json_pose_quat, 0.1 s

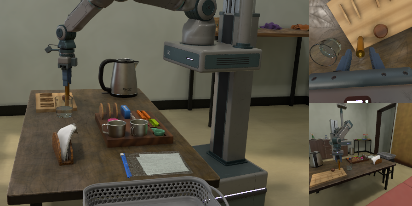R 601 -219 126, 0 0 -100, -50 -86 0, 40. Base. Camera 985 1555 512, -41 -88 -26, -91 41 4
{"arm": {"position": [0.601, -0.219, 0.126], "rotation": [0.002, -0.965, 0.261, -0.001], "gripper": 0.040}, "base": [0.000, 0.000, 0.000]}

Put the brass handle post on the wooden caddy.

{"arm": {"position": [0.602, -0.220, 0.102], "rotation": [0.002, -0.965, 0.261, -0.002]}}
